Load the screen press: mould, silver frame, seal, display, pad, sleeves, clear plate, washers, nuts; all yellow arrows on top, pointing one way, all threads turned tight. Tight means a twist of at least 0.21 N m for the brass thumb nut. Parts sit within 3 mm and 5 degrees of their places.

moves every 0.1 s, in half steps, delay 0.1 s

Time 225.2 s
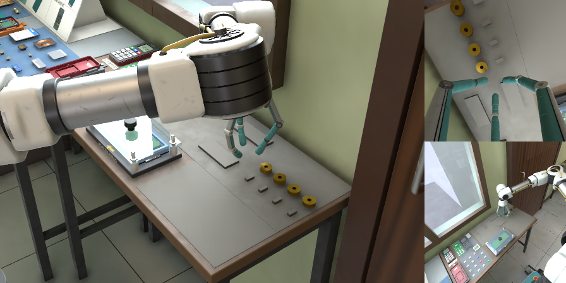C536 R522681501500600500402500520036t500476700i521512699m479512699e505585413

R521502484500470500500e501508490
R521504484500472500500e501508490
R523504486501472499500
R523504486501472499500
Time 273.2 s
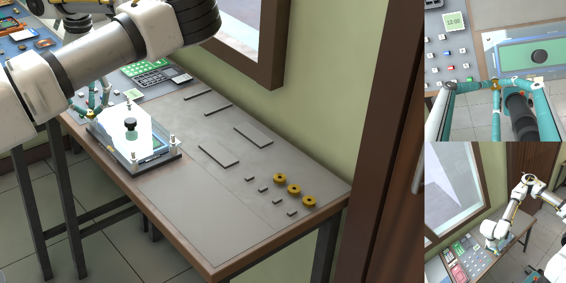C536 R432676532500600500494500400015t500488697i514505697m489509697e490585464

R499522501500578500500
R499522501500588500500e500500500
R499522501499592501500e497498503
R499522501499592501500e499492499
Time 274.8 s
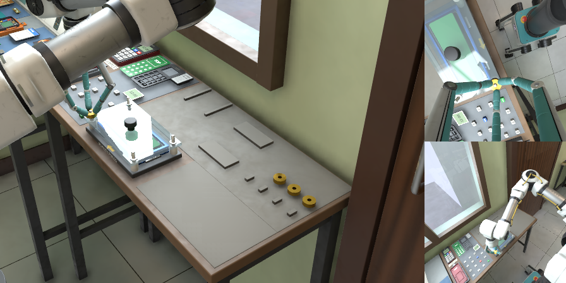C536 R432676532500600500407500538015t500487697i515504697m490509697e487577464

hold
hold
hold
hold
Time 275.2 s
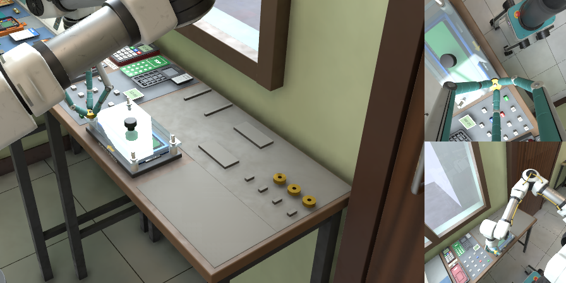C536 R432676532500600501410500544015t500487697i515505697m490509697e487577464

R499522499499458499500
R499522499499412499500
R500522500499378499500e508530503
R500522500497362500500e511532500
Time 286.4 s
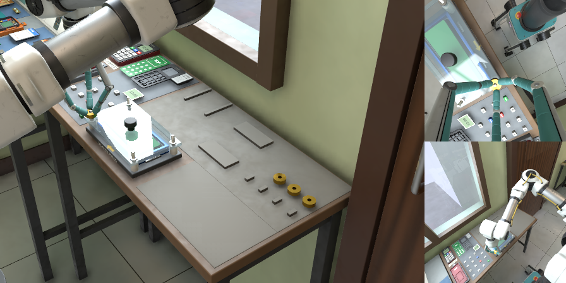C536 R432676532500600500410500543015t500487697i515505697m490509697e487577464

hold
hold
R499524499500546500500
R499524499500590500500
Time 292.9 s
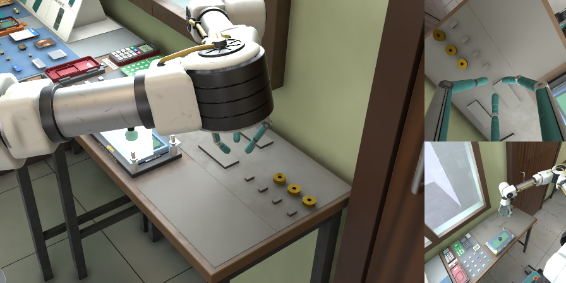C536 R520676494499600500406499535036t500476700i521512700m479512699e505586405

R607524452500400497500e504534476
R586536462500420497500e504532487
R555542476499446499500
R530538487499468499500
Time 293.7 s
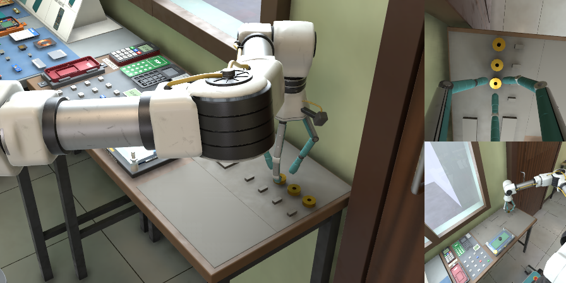C536 R538684486500600499402500481036t500476700i521512700m479512699e506593402

hold
R496504501e497498500
R496510501
R496516501
R497520500
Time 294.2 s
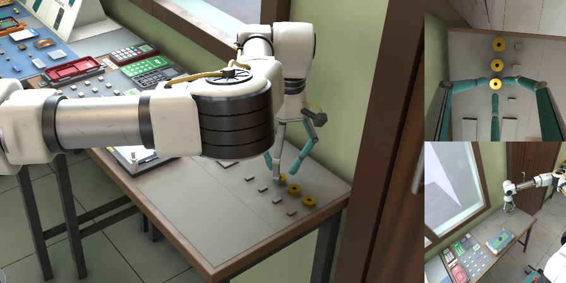C536 R537685486500600500402500481036t500476700i521512700m479512699e505593403

R500518500501500499500
R497514500
hold
R496504501
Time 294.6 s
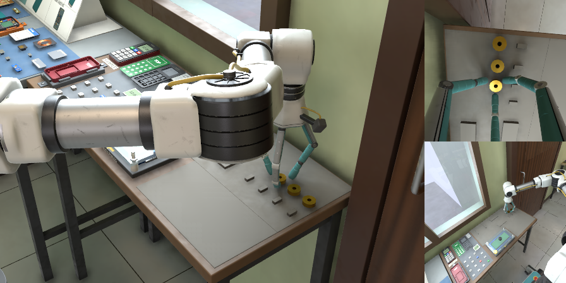C536 R538689486500600500402500481036t500476700i521512700m479512699e505594402

hold
Rt500503500i497498500m502499500
Rt500505500i495497500m504498500
Rt500505500
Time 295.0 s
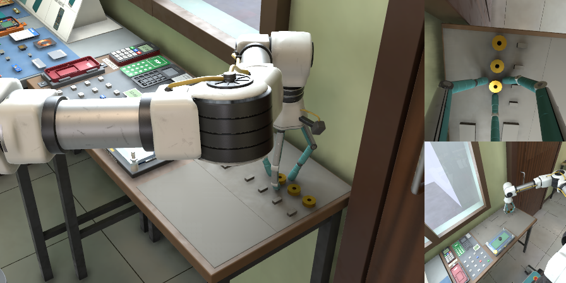C536 R537689487500600500402500481033t500477700i520511700m480512699e506594402

Rt500505500i495497500m504498500
Rt500505500i495497500m504498501
Rt500501500i499499500
Rt500503499i496498498m502499499
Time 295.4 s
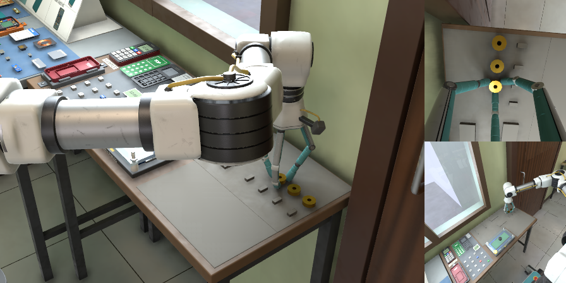C536 R537689486500600500402500481024t500482700i517510700m484510700e505594402

Rt500507498i491495497m507496497
Rt500511496i486492495m511493495
Rt500512496i485491495m514492495
Ri485490494
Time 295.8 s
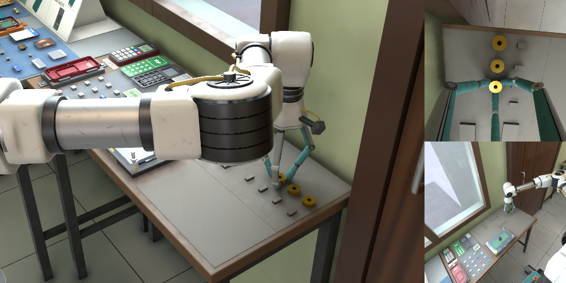C536 R537689487500600500402500481022t500484699i515510700m485509699e505594402

Rm513491495
hold
Ri486490495
hold
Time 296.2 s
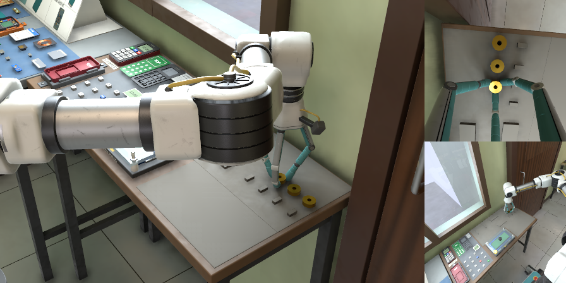C536 R537689487500600500402500481022t500484699i515510699m485509699e505594402

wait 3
R497496500
hold
hold
R494488500
R487478501500494500500
R463470506500478500500i487489495
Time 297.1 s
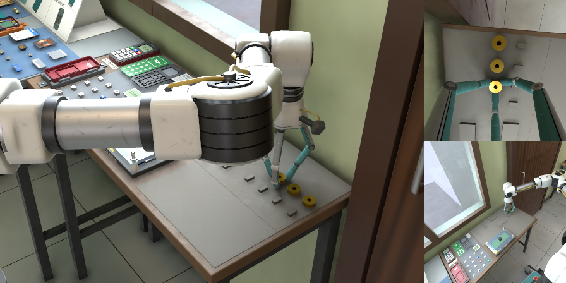C536 R537688486500600500402500480022t500484699i515510700m485509699e505594402

R436468510500458500500
R401468514500432500500e497482492
R374466516500414500500e496478490
R356466517500400500500
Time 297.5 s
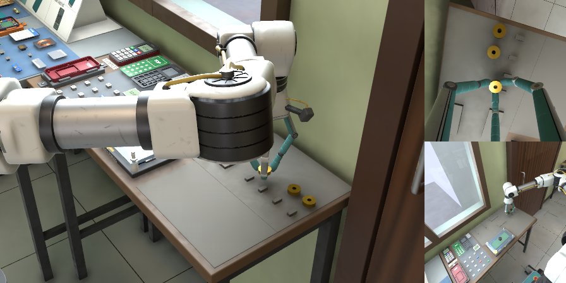C536 R524683489500600500413501451022t500484699i515509700m485509699e505591400

R347466517499396501500
R343466516499394501500
R343468516499392501500e499480516
R343466513500392500500e499478521
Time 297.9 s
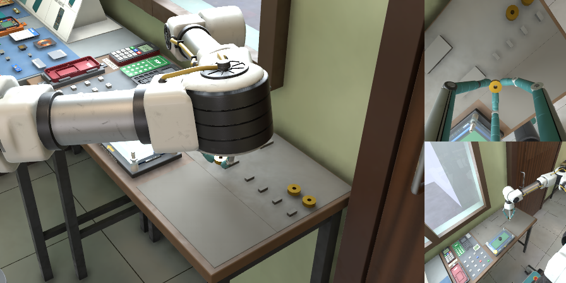C536 R500678491500600500454500411022t500484699i515509700m485509699e504588401

R343466510500392500500e499476530
R343466508499394501500e500480537
R347468506499396501500e500480542
R364476503499408501500e499484547
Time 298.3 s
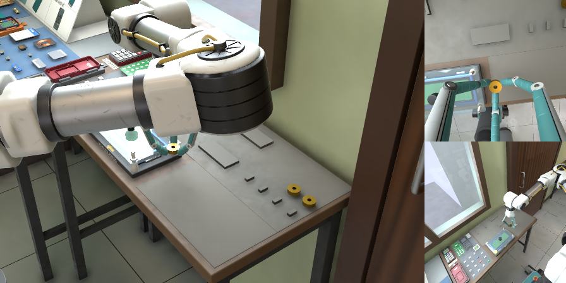C536 R475673493501600500512500401022t500484699i515509700m485509699e504584408

R387484503499424501500e500490542
R424498503500448503500e500498528
R456508502500470503500
R477510500
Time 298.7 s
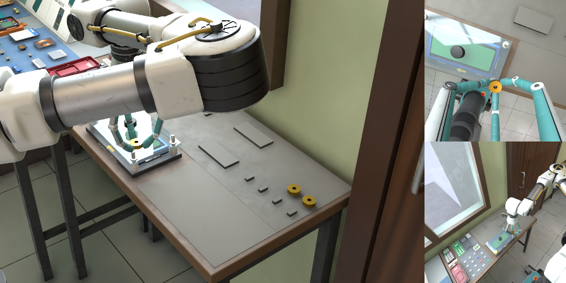C536 R461672493500600500545500411022t500484699i515509700m485509699e504582414

hold
hold
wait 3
R499498501
R499500501
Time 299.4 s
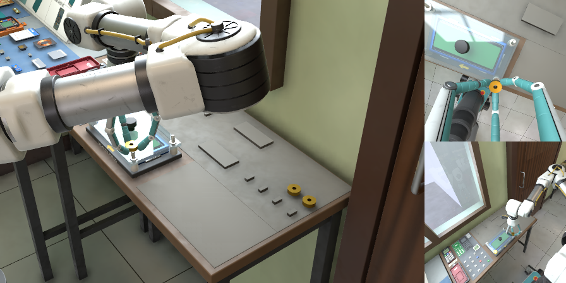C536 R460673493499600500547501412022t500484699i515509700m485509699e504583415

Rt500510497i487489495m513490495
hold
R499498501
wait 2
R499500499
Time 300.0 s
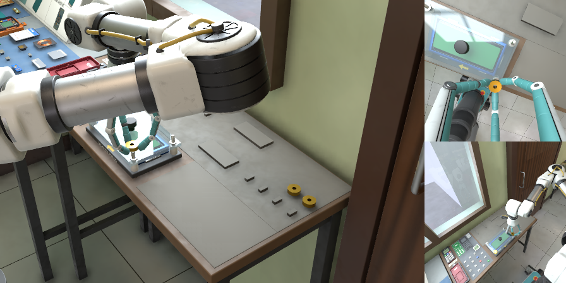C536 R460673493499600500547500412022t500483699i515508700m485508699e504583415

R499504499
R499506499
R499508499
R497508500
R497508500
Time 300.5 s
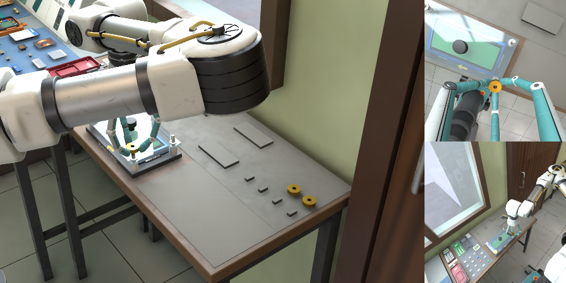C536 R460675493499600500547500412022t500483699i515508700m485508699e504584414

hold
hold
hold
hold
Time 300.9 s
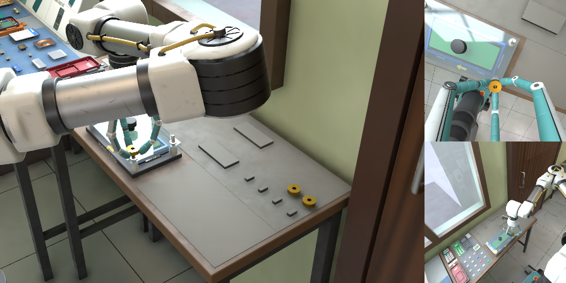C536 R460676493499600500547500412022t500483699i515508700m485508699e505585415

R497504503i488491495m512491495
R499510501
R499512501
R499510501501506499500
R496504501501548499500t500510497i489491496m511491495
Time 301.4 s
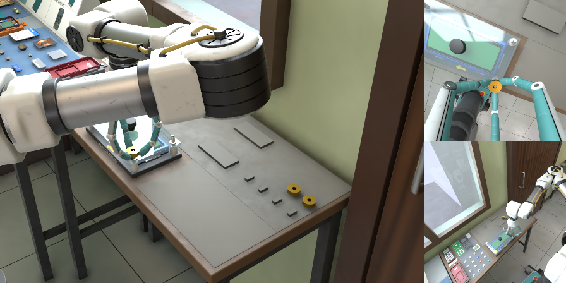C536 R460677493499600500547500412022t500483699i515509699m485509699e505586415

R496502501500596500500e499498499
R497502503500634500500
R497502503500652500500
R497500503500658500500e499494499
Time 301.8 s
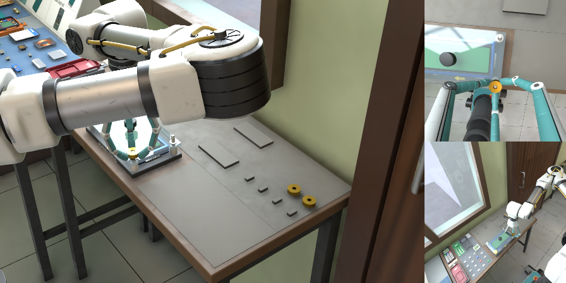C536 R460678493500600501499501400022t500483699i516508700m485509699e505586415

R497500503500660500500
R497500503500662500500
R497502503500662500500e499496501
R499502501500662500500i487493496m510491496
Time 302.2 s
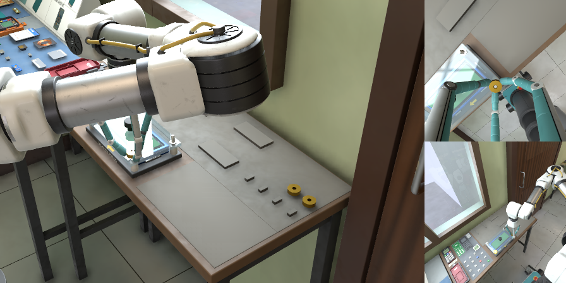C536 R460677493500600501423501437022t500483699i517507700m485508698e504585416

R499502501500662500500
R499502501500662500500i486494496m509494497e500496497
R499502501500662500500
R497500500500662500500
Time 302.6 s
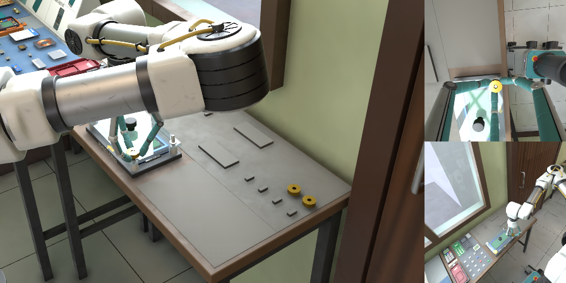C536 R460678493501600500402501520021t500483699i517508700m486507698e504583416

R497500500500662500500e500494494
R496502501501662501500
R496502501501662501500m510495497
R496502501500662500500e499494499
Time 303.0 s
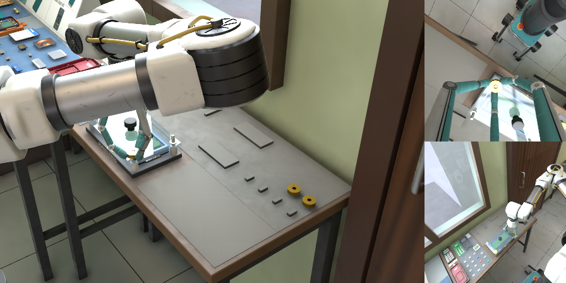C536 R461678493501600500453501588021t500483699i517507700m485506698e504583416

R497500503500662500500i486494495m511497496
R497500503500662500500
R497502503501662499500e500496494
R497502503501662499500
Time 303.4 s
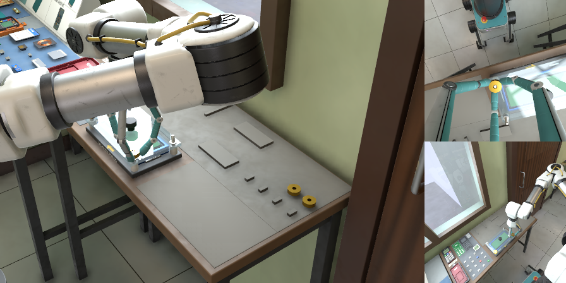C536 R461678493500600499539501592021t500483699i516507699m485506698e504581417

R497500503501662499500e500492492
R497500503501662501500
R499500501501662501500e497494492
R499500501500662500500
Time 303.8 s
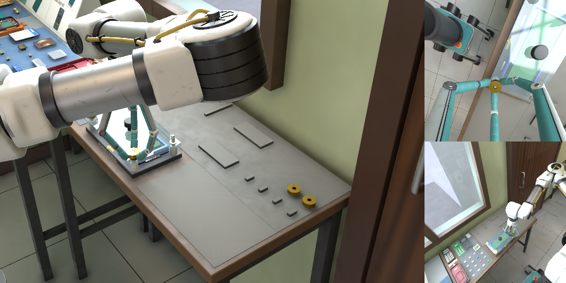C536 R460678493500600500596500528021t500483699i516508699m484507698e503580416

R497500503501646499500t500507498i490495497m510498497
R497502503501562499500t500502499i497498499m503499499e500500494
R499500501501468499500t500499500i501500500m499500500
R499500501500392500500t500498500m499500500
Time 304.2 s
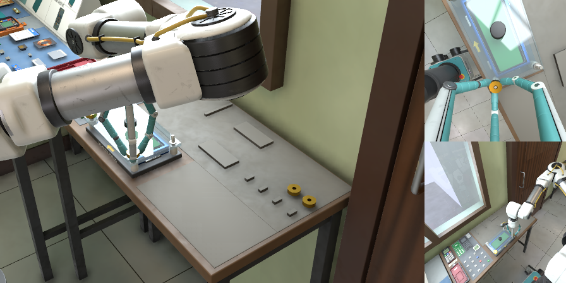C536 R460678493500600500594500467023t500483699i516508699m483508698e503579416

R499498501499356499500t500498500i502501500m499501500e503508494
R499498501499344499500t500498500i502501500m499502500
R499496501499340499500t500497500i503502500m498502500e503506494
R497496500500338500500t500497500m499501500
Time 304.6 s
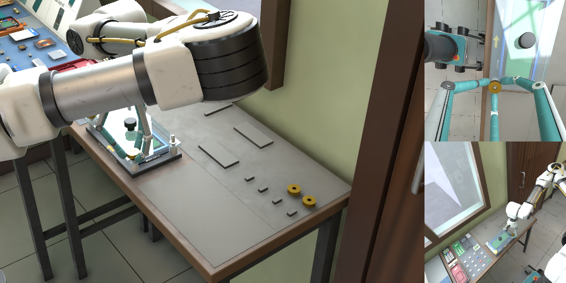C536 R460678493500600500591500540028t500480699i518510699m481508699e503581416

R497496500500338500500e501508493
R496496501500338500500i501501500m499501500
R496496501499338499500m499502501e503504494
R497496503499336499500
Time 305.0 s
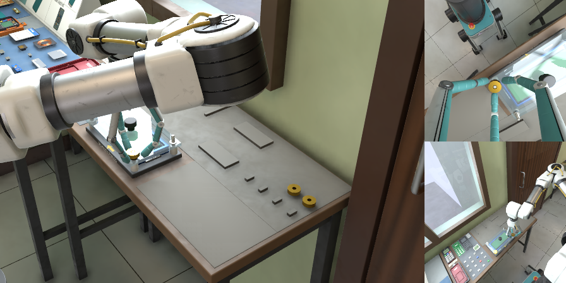C536 R460678493500600500526500597033t500477699i520511699m480510699e504582416

R499496501499336499500t500499500
R497498500500338500500m500501500e501508493
R497498500500338500500
R497498500500338500500
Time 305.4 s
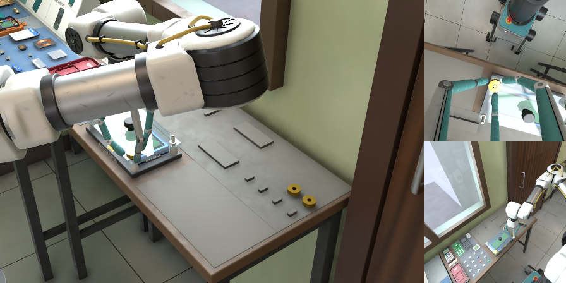C536 R460677493500600500441500580035t500476699i521511699m479512699e504583416

R497498500499338499500e503508494
R499498501499338499500
R499498501499336499500
R497498500500336500500e501508493
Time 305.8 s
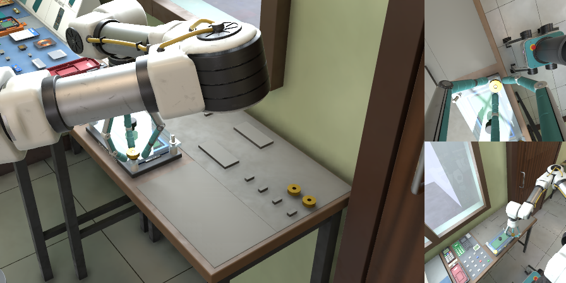C536 R460677493500600500400500504035t500476699i521511699m479512699e504584416

R497498500500338500500
R497498500500338500500
R496498501499338499500e503510497
R497498500499338499500e501504496
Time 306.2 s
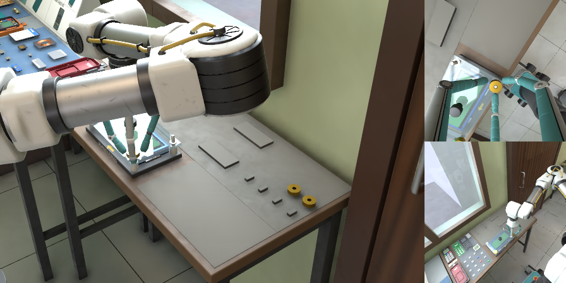C536 R460677493500600500435500424035t500476699i521511699m479512699e505586415

R499498501500338500500t500502500i497499500m502499500
R497498500500336500500t500504500i495498500m504498500
R497500500500344500500t500504500e501508493
R497500500500386500500t500504500i496498500m504498500
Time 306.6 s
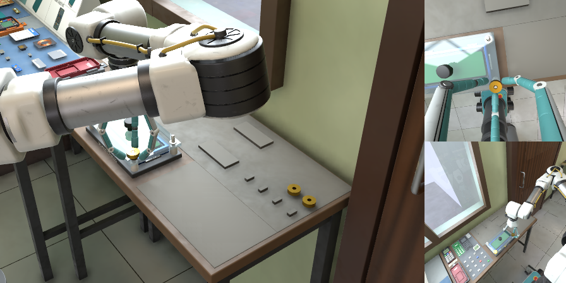C536 R460677493500600500518500402029t500479699i517510699m482511699e505587415

Rt500504500i496497500m504498500
Rt500504500i496497500m501500500
Rt500504501i500499500
Rt500503499i495496498m506497498
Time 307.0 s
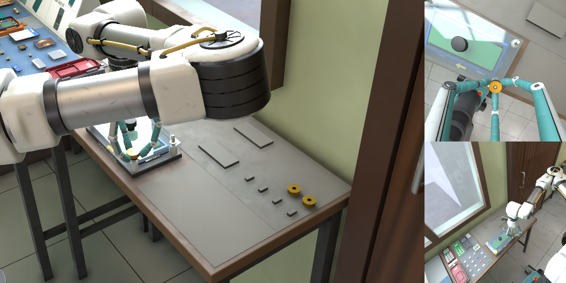C536 R460677493500600500554500416024t500482700i515510700m483510700e505586415

Rt500507497i490493496m512493496
R499498501500508500500t500506497m511494496
R499498501500548500500m510494497
R499498501500596500500
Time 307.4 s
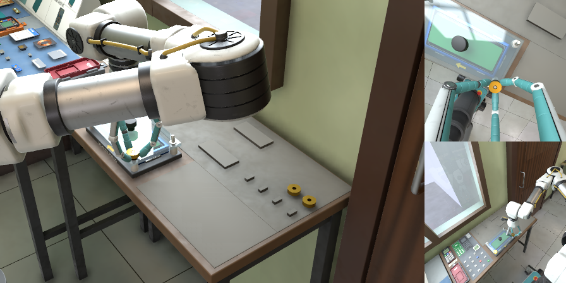C536 R460677493500600500548500412022t500483699i515509700m484510699e505587415

R499498501501634499500m509493497e499494496
R499498501501654499500
R499498501500660500500t500507498i489494496m510492496
R499498501500662500500t500508498i488493496m512492496e500496494
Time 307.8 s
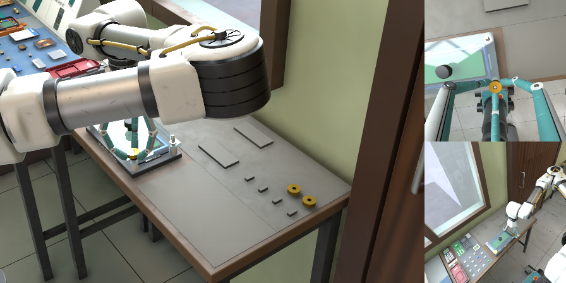C536 R460678493500600500473500404022t500483699i515509700m484510699e505586415

R500498500500662500500t500508497i487493495m512491495
R500498500500662500500e499490493
R500498500500662500500
R500498500500662500500
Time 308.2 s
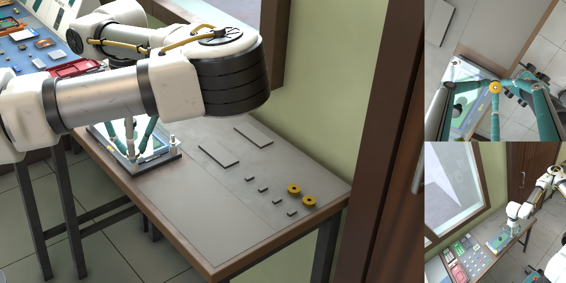C536 R461678493500600500408500460022t500484698i514509699m484510699e504585415

R497498500500662500500e499494496
R497498500500664500500
R497496500500664500500e497490497
R497498500500662500500
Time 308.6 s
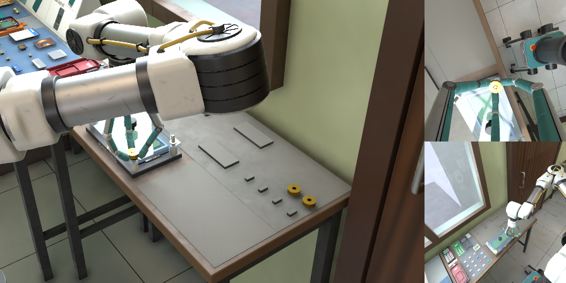C536 R460678493500600500412500547022t500483698i515509699m484509699e504584415

R497498500500662500500
R497498500500662500500e499492496
R497498500500662500500
R497496500500662500500
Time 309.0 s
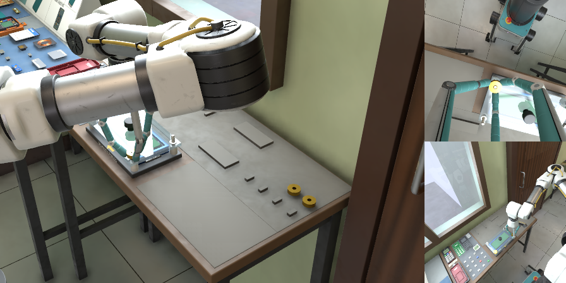C536 R460678493500600500481500598022t500483698i515509699m485509699e504582415

R497498500500662500500e497488497
R496498501500664500500
R496498501500664500500i486494495m510491496
R496498501500664500500
